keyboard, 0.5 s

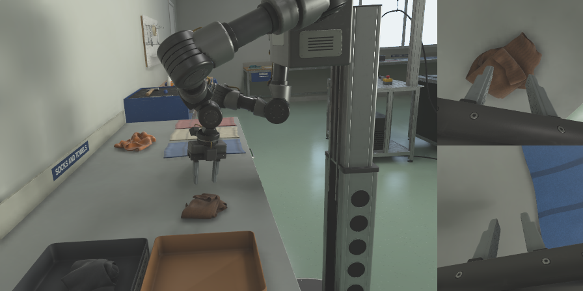R -99 396 1560, -42 91 -1, -4 -1 100, 32. L -64 406 1064, -13 99 5, 94 10 33, 50. Base. Camera 1321, -1 27 96, 100 5 0

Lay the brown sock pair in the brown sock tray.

L> a7 r1 s19 k2 e18 l3
